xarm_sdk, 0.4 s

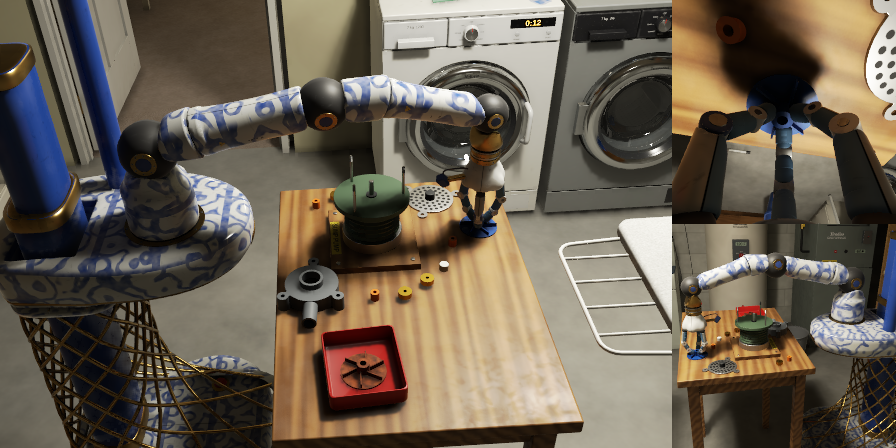R 707 59 826, 0 1 -100, 27 96 1, 15, tips 0 -17 146, 13 7 146, -13 7 147. Base. Camera 410 -1197 1784, -1 80 -61, 100 -3 -4
arm.set_servo_cartesian([706.8, 59.0, 825.8, 179.5, -0.2, 164.2])
arm.set_gripper_position(90)
arm.move_thumb(0.0, -17.2, 146.0)
arm.move_index(12.8, 7.1, 146.1)
arm.move_middle(-12.9, 7.4, 146.5)
base.move(0.0, 0.0, 0.0)

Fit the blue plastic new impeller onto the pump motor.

arm.set_servo_cartesian([705.7, 59.4, 845.4, 179.5, -0.2, 164.2])
arm.set_gripper_position(4)
arm.move_thumb(0.0, -5.0, 139.9)
arm.move_index(-3.5, -1.5, 136.2)
arm.move_middle(3.4, -2.2, 136.3)
base.move(0.0, 0.1, 0.0)
